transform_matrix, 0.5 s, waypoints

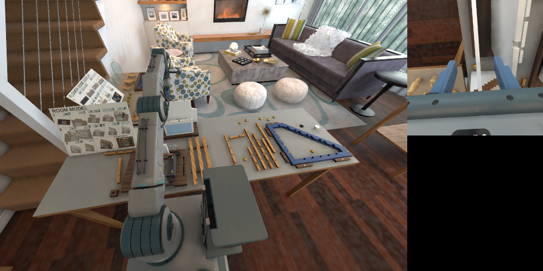R 42 -700 267, 0 0 -100, -5 100 0, 56. Base. Head -97 49. Camera -86 72 741, -8 -66 -75, -99 12 0
matrix: -0.999 -0.049 -0.001 0.042 -0.049 0.999 0.000 -0.700 0.001 0.000 -1.000 0.267; gripper: 0.056
base: 0.000 0.000 0.000
head: -1.692 0.849

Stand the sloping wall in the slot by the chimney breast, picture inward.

matrix: -1.000 -0.030 -0.002 0.036 -0.030 0.999 -0.017 -0.697 0.003 -0.017 -1.000 0.220; gripper: 0.024
base: 0.001 0.000 0.000
head: -1.691 0.849
